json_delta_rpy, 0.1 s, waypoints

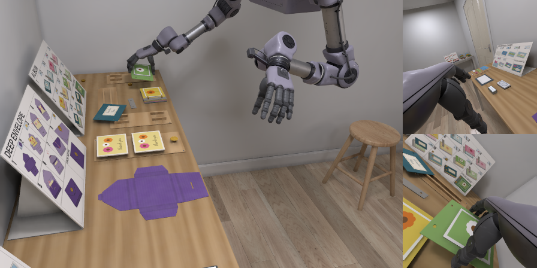R 360 -573 78, 18 -13 -98, 96 -18 20, 96, tips 17 -13 122, 26 103 124, 5 103 124, -16 102 121, -42 110 98. L 329 401 300, 45 18 -87, -30 -89 -34, 96, tips 15 12 123, 26 -105 124, 5 -106 125, -16 -106 122, -40 -102 103. Base. Camera 875 1129 752, -39 -77 -50, -90 44 3

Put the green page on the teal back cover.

{"right": {"position": {"x": 34.6, "y": 73.4, "z": 9.4}, "rotation": {"roll": -2.4, "pitch": -2.9, "yaw": 0.2}, "grip": 0.91, "thumb": {"thumb_x": -0.4, "thumb_y": 10.5, "thumb_z": 2.4}, "index": {"index_x": -0.1, "index_y": -5.8, "index_z": 1.4}, "middle": {"middle_x": 0.0, "middle_y": -2.1, "middle_z": 0.2}, "ring": {"ring_x": -0.1, "ring_y": -4.3, "ring_z": 0.8}, "little": {"little_x": 0.3, "little_y": 0.0, "little_z": 0.0}}, "left": {"position": {"x": 0.0, "y": 0.2, "z": 0.1}, "rotation": {"roll": 0.3, "pitch": 0.5, "yaw": 0.1}}, "base": {"forward": 0.0, "left": -0.1, "turn_left": 0.0}}
